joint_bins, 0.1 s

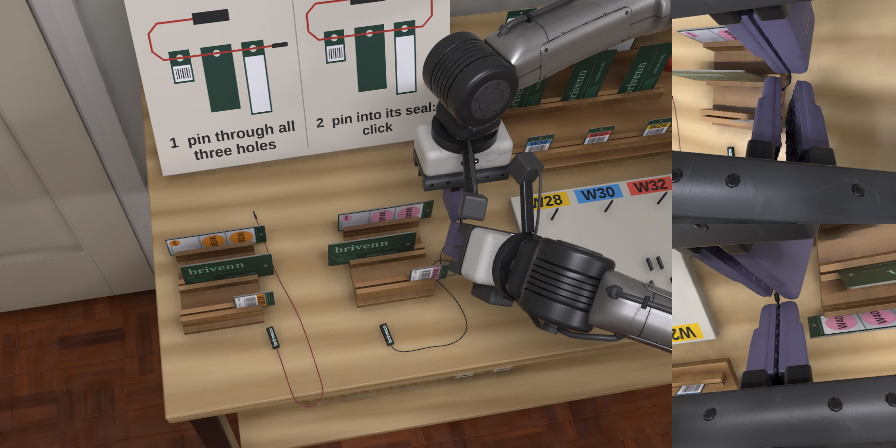R joints -7 -6 -25 91 7 -82 106, 304 5 88, -4 27 -96, 99 13 0, 1. L joints -14 16 -32 95 38 -35 95, 302 52 80, 39 -62 -68, -88 -4 -47, 8. Torso joints 668. Base. Camera 475 443 884, -3 -46 -89, -100 4 2

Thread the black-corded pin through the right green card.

128 128 128 128 128 128 128 0 128 128 128 128 128 128 128 1 128 128 128 128
